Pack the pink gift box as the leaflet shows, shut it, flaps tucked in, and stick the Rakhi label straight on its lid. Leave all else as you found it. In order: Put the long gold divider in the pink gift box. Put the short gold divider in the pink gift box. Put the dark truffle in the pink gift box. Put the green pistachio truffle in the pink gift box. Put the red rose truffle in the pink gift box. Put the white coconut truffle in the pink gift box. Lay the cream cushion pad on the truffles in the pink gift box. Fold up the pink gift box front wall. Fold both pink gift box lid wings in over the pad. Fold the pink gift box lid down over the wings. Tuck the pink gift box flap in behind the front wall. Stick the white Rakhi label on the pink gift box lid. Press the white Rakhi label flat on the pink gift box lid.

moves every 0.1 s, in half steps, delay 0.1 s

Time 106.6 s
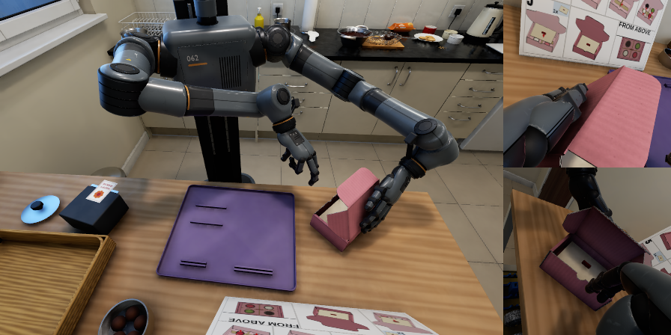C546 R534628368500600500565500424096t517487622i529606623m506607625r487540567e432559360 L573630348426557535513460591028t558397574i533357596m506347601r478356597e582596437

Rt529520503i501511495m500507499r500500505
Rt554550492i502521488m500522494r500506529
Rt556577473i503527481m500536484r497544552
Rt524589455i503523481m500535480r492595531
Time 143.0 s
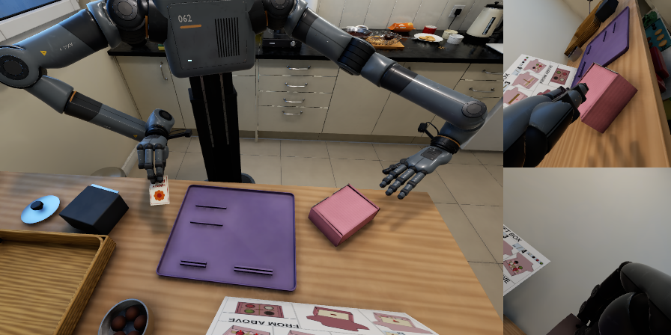C546 R435616348509557419512418444000t517540623i524555624m506552625r487542559e356559389 L614635356493596472588519543028t558397574i533358596m506347601r478356597e580571436

R614492490502482498500e559540458
R614492492502484498500e565538457
R612492493502486500500e569536460
R612492495502486500500e572534466
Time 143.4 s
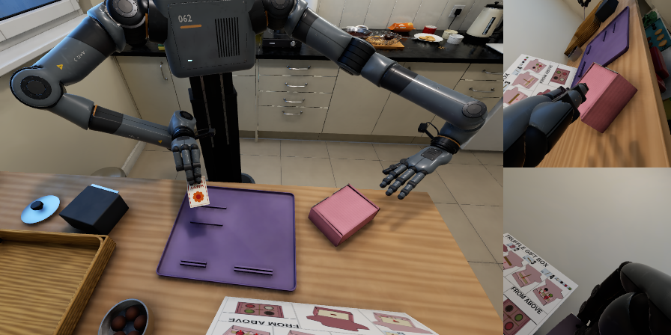C546 R460614345519557420518418445000t517540623i524555624m506552625r487542559e369568379 L614635356493596472588519543028t558397574i533358596m506347601r478356597e580571436

R614492494504486499500e577530469
R612494495504488499500e579526473
R613494497504488499500e582522477
R615492496506488499500e584518480
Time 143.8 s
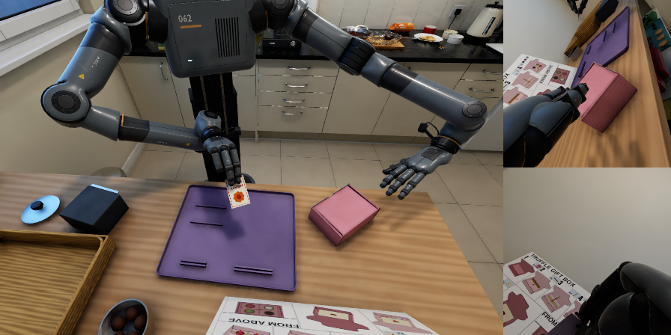C546 R489613343527559424524419446000t517540623i524555624m506552625r487542559e386575372 L614635356493596472588519543028t558397574i533358596m506347601r478356597e580571436

R613496497506488499500e585516486
R615496496506490499500e588514492
R615498496506490501500e590508496
R613500497508490501500e589504500
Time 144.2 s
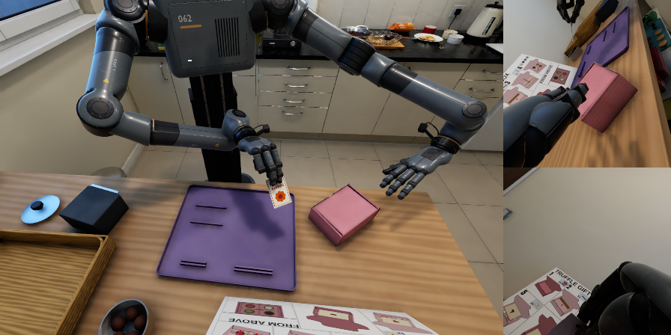C546 R512612343533562428527421444000t517540623i524555624m506552625r487542559e406579369 L614635356493596472588519543028t558397574i533358596m506347601r478356597e580571436

R613502497508490501500e590502508
R613504497506492501500e591500514
R615512496506492503500e596498521
R610516495508492503500e593496528
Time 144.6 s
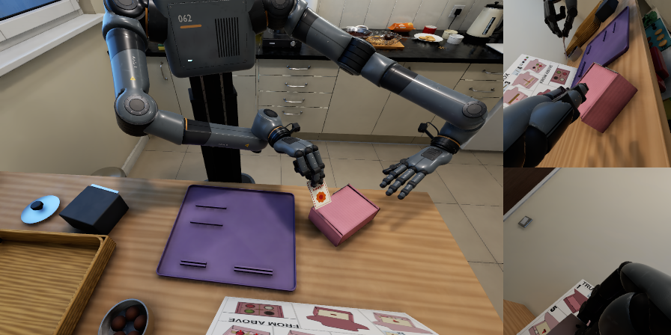C546 R541613342536566435532425442000t517540623i524555624m506552625r487542559e427580370 L614635356493596472588518543028t558397574i533358596m506347601r478356597e580571436

R600522496506492503500e586496535
R588532496505492503500e578496540
R560534498504494501500e559490532
R534528499502496500500e539486519
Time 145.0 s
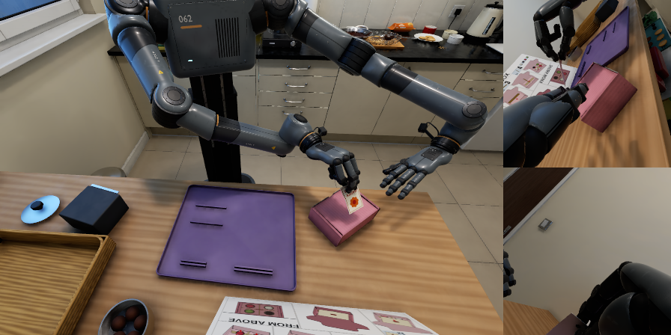C546 R563619341538570440538429441000t517540623i524555624m506552625r487542559e447579378 L615635356493596472588519543028t558397574i533358596m506347601r478356597e580571436

R512516498e517490508
Rt499503499
Ri500498499m500498499
Rt500502499r500500501
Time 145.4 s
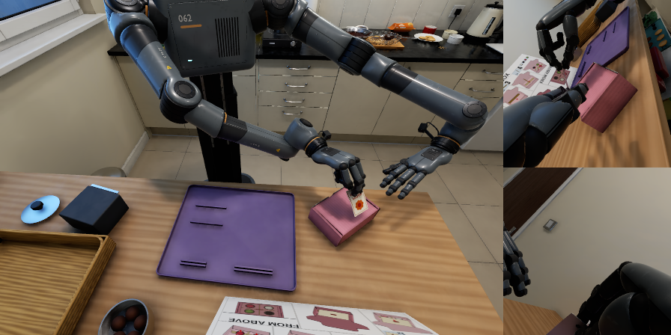C546 R565621341539570440538429441000t517540623i524554624m506552625r487542559e452577381 L614635356493596472588519543028t558397574i533358596m506347601r478356597e580571436

hold
Rr500499502
R500508498 L493502495
R498520498498498498500 L480506485
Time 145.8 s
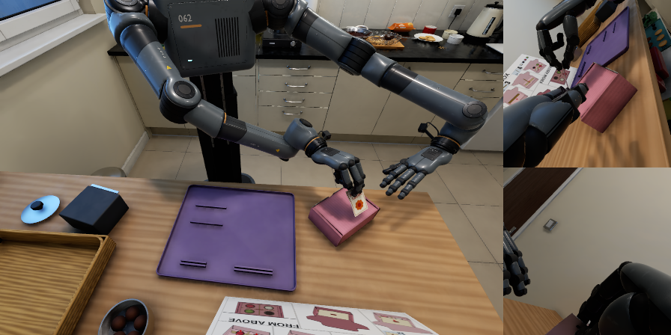C546 R565622341539570440538429441000t517540623i524554624m506552625r487542560e452577381 L614635356493596472588519543028t558397574i533358596m506347601r478356597e580571436

R496530501493498495500 L462512473498502498500
R492532503491498493500 L446516463495504497500
R491532509491498495500 L438518458495504497500
R489528512494500497500 L435518456495502497500
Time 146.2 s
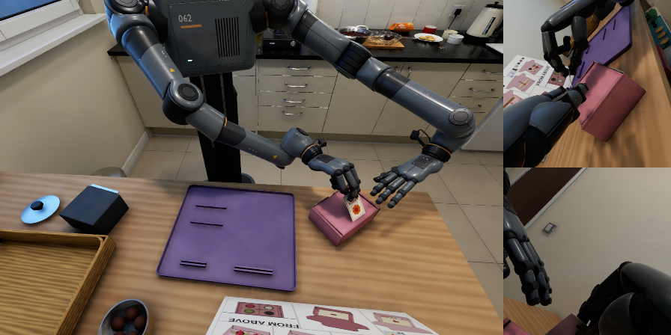C546 R564628342542566438537425445000t517540623i524554624m506552625r487541561e453580383 L605638349494596471589518541028t558397574i533358596m506347601r478356597e579575437

R492524513 L444516461495502497500
R493522511 L455514470496502499500
R495516507t500501500i500499500m500499500 L473506481
Rt499500500i500499500m500499500 L489502491
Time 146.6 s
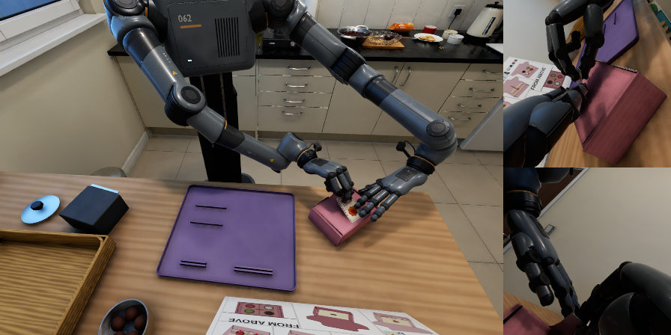C546 R563633344542564436536423447000t517540623i524554624m506552625r487541561e453583386 L594641342496595468590517540028t558397574i533358596m506347601r478356597e576579437

Rt500499500i500501500m500501500
R500500500t500498500i500502500m500502500
Rt500497500i500503500m500503500
Rt500497500i500504500m500504500
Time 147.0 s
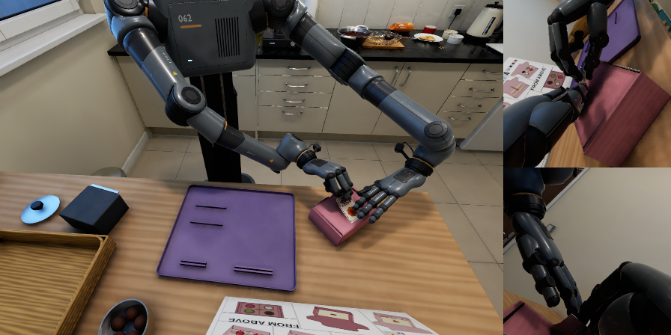C546 R563634344542564436536423447000t517538623i524555624m506554625r487541561e453584387 L593642341496595468590517540028t558397574i533358596m506347601r478356597e576580436

Rt500494500i500504500m500507500r500500502
Rt500494500i500504500r500499504
Rt501494501r500499504
Rt501495501i500502501r500500503
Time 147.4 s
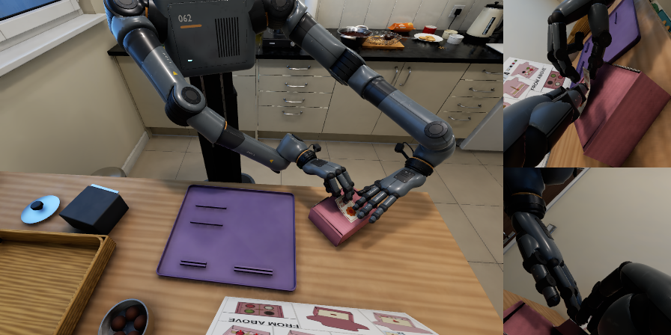C546 R563634344542564436536423447012t516532623i525560624m506560625r487540564e453584387 L594642341496595468590518540028t558397574i533358596m506347601r478356597e576580437

Rr500500502
Rt500498500
Rr500500501
Rt500501500
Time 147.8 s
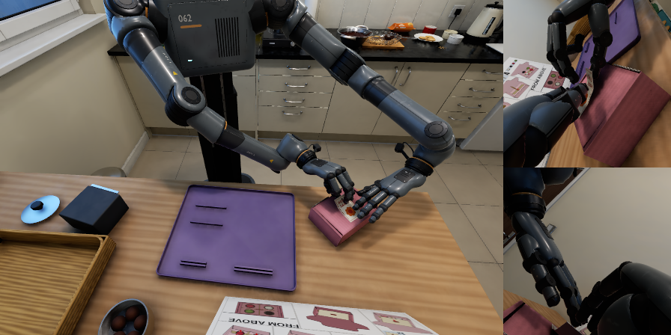C546 R563634344542564436536423447016t517528624i525562625m506561625r487540566e453584387 L594642341496595468590518540028t558397574i533358596m506347601r478356597e576580437

hold
Rt499502500 L498506500
L496516501
Rt499502499 L496522501
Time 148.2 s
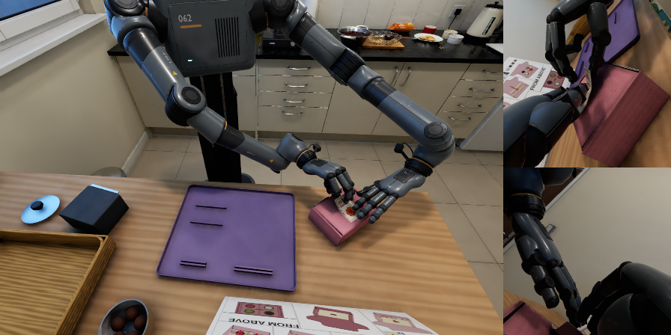C546 R563634344542564436536423447015t517529624i525562625m506561625r487540566e453584387 L593642341496595468590518540028t558397574i533358596m506347601r478356597e576580436

L498524498
L496524499
Rt500501500 L496526501
L498520500i500501501
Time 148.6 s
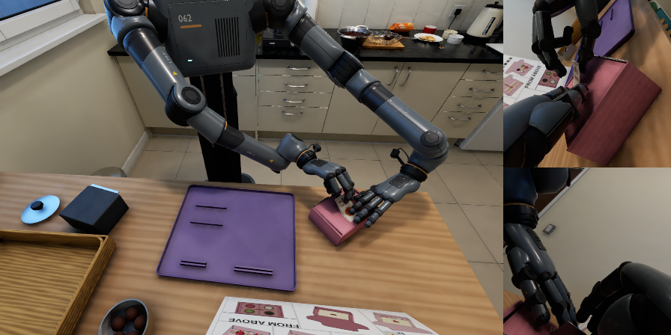C546 R563634344542564436536423447013t516531623i525562625m506561625r487540566e453584387 L593647341495595468590518540029t558397574i533357596m506347601r478356597e574581434

L496514501i500501502
L496512501501502496500m500501501
Rt501500500 L498510500
Li499504505m500502502
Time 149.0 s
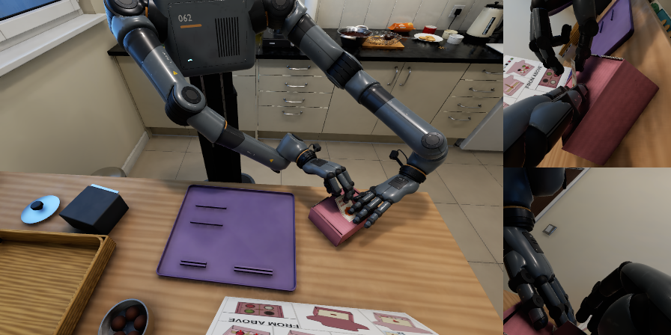C546 R563634344542564436536423447013t516532623i525562625m506561625r487540566e453584387 L592649341494594467590520539030t557397574i534354592m506346600r478356597e573581433

R496502503 Li499505506
R493504509 Lt501500499i499505507
R493502511 Li499506507
R495500509 Lm500502502
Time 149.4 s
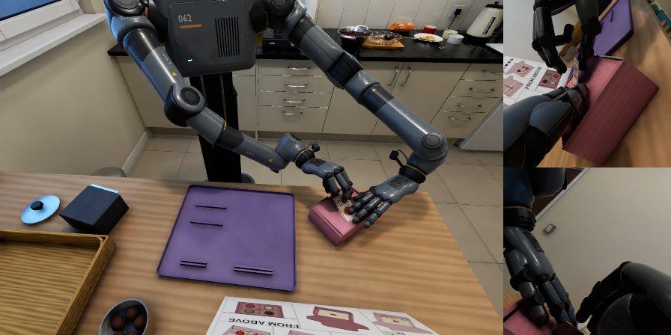C546 R562635345542564436536423447013t517531623i525562625m506561625r487540566e452584386 L592649341493594467590520539030t558397574i534354592m506346600r478356597e573581433

Li499506507m500502503
Lt500500501i499507508
Li499508509
R498500502 Li499509510
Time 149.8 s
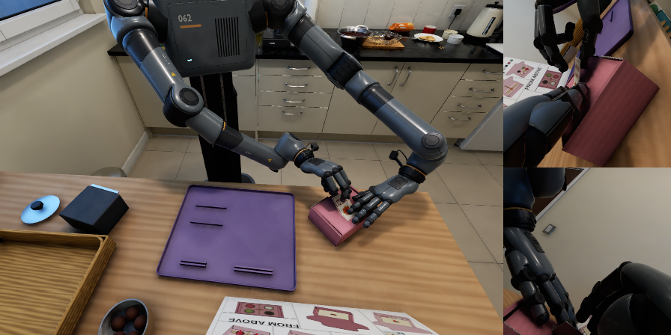C546 R561634346542564436536423447014t517531623i525562625m506561625r487540566e451584386 L592649341493594467590520539030t559397573i534354593m506347601r478356597e573581433

R492502503 Li499509510
R493502505 Li499510511m500501501
R494500503t499501500
Li499511512
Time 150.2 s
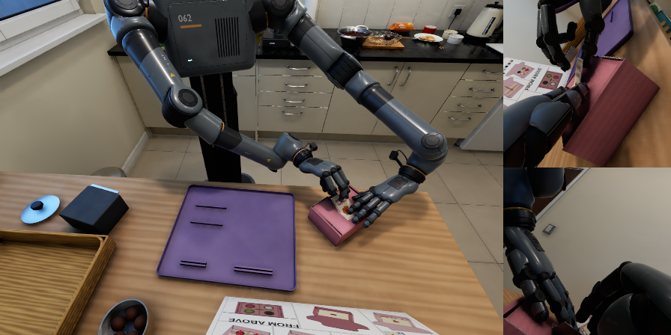C546 R560635347542564436536423447014t518531624i525562625m506561625r487540566e451585386 L592648341493594467590520538030t559397574i534355594m506347602r478356597e573581433

Rt498501500 Lm500501501
Li499511512
R499500504t499500500 Lm500501501
R495502507t501501500
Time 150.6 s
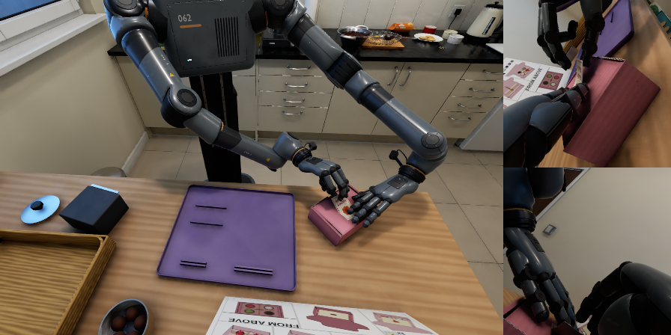C546 R560635347542564436536423447013t516532624i525562625m506561625r487540566e450585385 L592648341493594467590520538029t559397574i533356595m506348602r478356597e573581433

R495502507 Li499511511
Li499512511
hold
R502502498 Lm500500499
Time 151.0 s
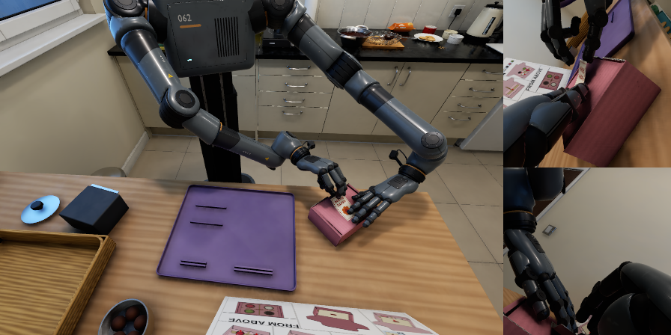C546 R559634349542564436536423447012t517533624i525562625m506561625r487540566e449585385 L591648341493594467590520538028t558397574i533357596m506348602r478356597e573581433

Lm500499499
Li499511511
Li498512512
R503504495 L506514501
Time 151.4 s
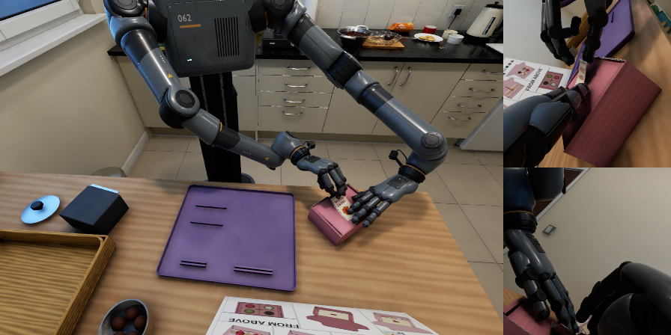C546 R559634349542564436536423447012t517533624i525562625m506561625r487540566e449585385 L591648341493594467590520538029t558397574i533357596m506347601r478356597e573581433

hold
hold
hold
R494500513
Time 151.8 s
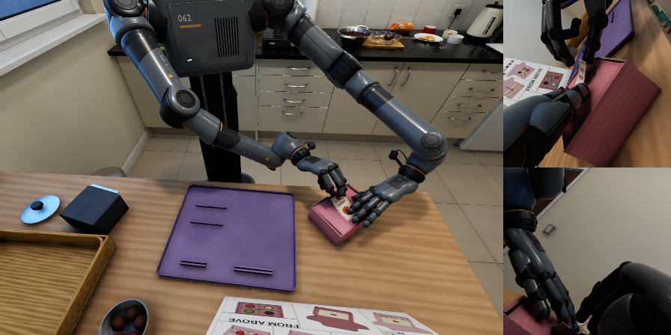C546 R559635348542564436536423447012t517533624i525562625m506561625r487540566e449585385 L591648341493594467590520539029t558397574i533357596m506347601r478356597e573581433

R483496525t500498500i500502500m500502500e477514493
R471490522t500497500i500503500m500503500
R464482517t500498500i500502500m500502500 L506510501503498494500
R461476511t500495500i500505500m500505500 L506496501505496495500
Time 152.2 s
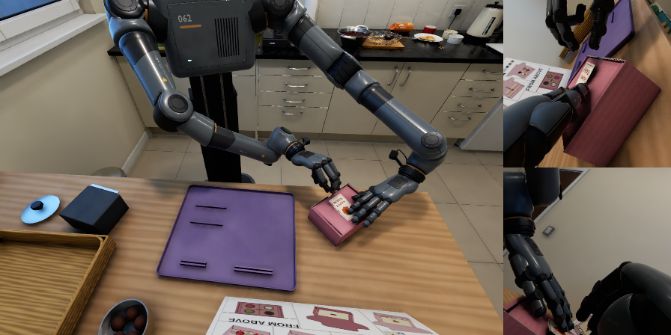C546 R555633353542564436536423447015t517531624i525563625m506563625r487540566e445587383 L591648341493594467590521539029t558397574i533357596m506347601r478356597e573581433

R461476509t500498500i500501500m500502500 L506482501510494499500i498512512e514488512
R463476509t500493500i501506500m500507500 L496478515514492502500
R463474509t500498500i500501500m500501500 L484478532517490506500i499508507
R459474512t500493500i501506500m500506500 L470484549517488510500i499504503
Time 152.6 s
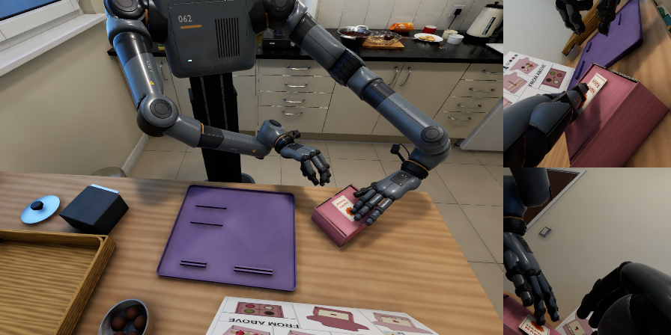C546 R545627355542565436536424447025t517526624i525568625m506568625r487540566e435586377 L591644343492596474587519545023t558397574i532368607m506347601r478356597e576580436

R459474512t500499500i500501500m500501500 L465490553516488512500i501494494
R459474510t500494500i501506500m500506500e467488482 L467498551514492510500i501490491
R461474509t500499500i500501500m500501500 L475500538511494509500i501490491
R463476507t500494500i501506500m500506500 L487500520i501493493
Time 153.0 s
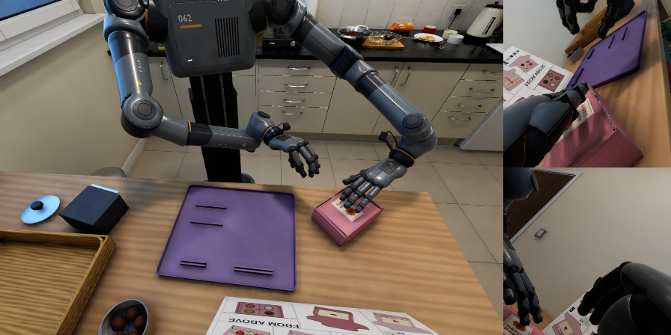C546 R536621358542564436536423447034t517522624i526572625m506572625r487540566e427584373 L584642355487598484582520553026t558397574i533363602m506347601r478356597e579581450

R467480507t500491500i501508500m500508500 L495500507502498502500
R480488505t500492500
R494496501
Li500499499
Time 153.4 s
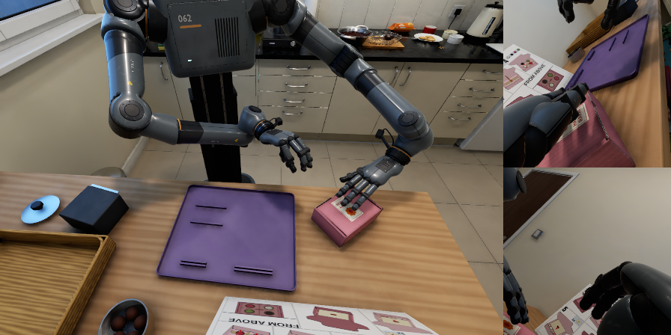C546 R531617359542564436536423447050t517514624i527580625m506580625r487540566e421583371 L582642356486598486581520555028t558397574i533358597m506347601r478356597e580581453

hold
R500500502500500498500
hold
L504506499
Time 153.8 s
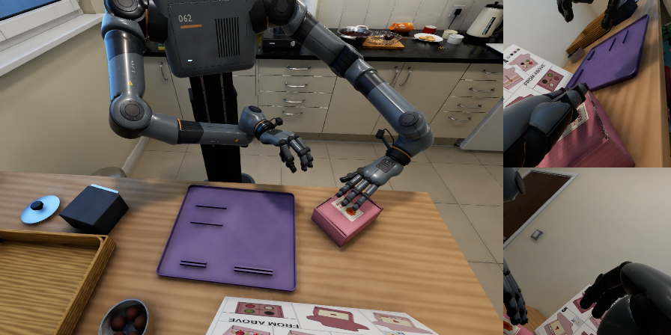C546 R531617359543564436536423447051t517513624i527581625m506581625r487540566e421583371 L583642356485598486581520555029t558397574i533357596m506347601r478356597e580581453

L512516498
L514524498
L512526496500498500500
L506526497
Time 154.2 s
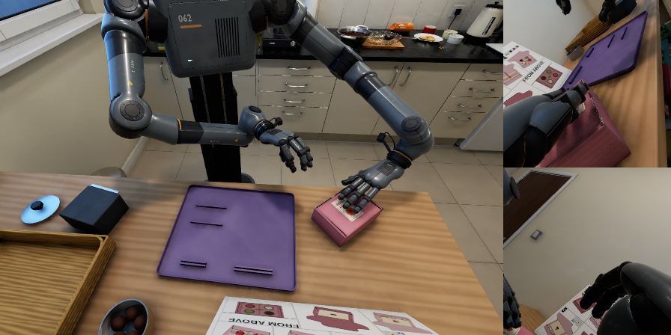C546 R531617360543564436535423447051t517513624i527581625m506581625r487540566e421583371 L585646356485598486581520555029t558397574i533357596m506347601r478356597e579582451

L502524500
L498518502
hold
L498510500m500503503
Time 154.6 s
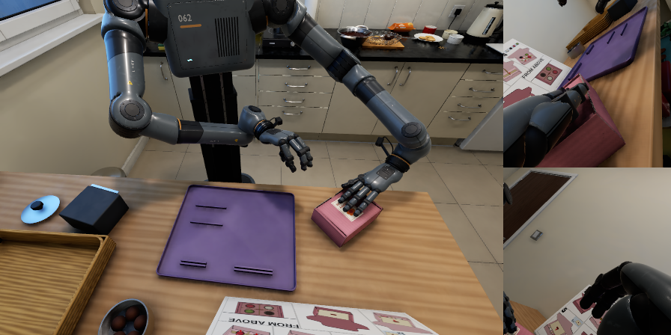C546 R531617360543564436535423447051t517513624i527581625m506581625r487540566e421583371 L585650356484598485580522556030t558397574i533356595m506345598r478355596e578584449

Lm500503504r500502502
R500500498 Lm500504505
Rt500496500i500504500m500503500 L500500500m500505505r500502503
L500486500i500502502
